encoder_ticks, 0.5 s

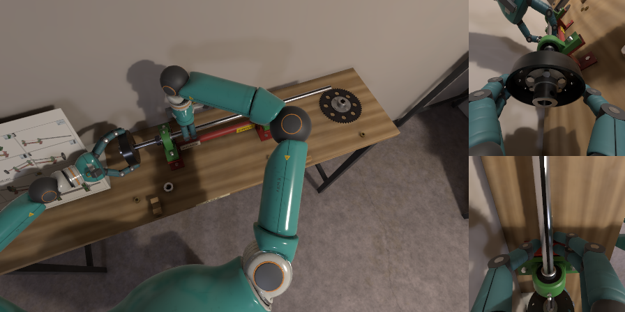R joints 144 65 -98 88 -64 88 51, 559 -168 112, 0 2 -100, -100 1 0, 19, tips 0 -18 145, 12 18 146, -12 17 146. L joints 85 74 -49 116 -74 22 -164, 558 32 110, 36 -89 -28, -64 -2 -77, 106, tips 0 60 146, 12 -63 148, -12 -63 148. Torso joints 333. Base. Camera 108 -150 841, 39 -16 -91, -35 -94 1
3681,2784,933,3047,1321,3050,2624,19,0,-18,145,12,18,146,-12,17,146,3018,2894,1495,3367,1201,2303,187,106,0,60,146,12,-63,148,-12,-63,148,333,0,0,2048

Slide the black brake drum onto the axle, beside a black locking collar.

3681,2786,934,3048,1321,3050,2624,0,0,-1,138,12,7,142,-12,5,142,3065,2869,1448,3371,1113,2283,281,91,0,24,144,12,-37,151,-12,-38,150,333,0,0,2048
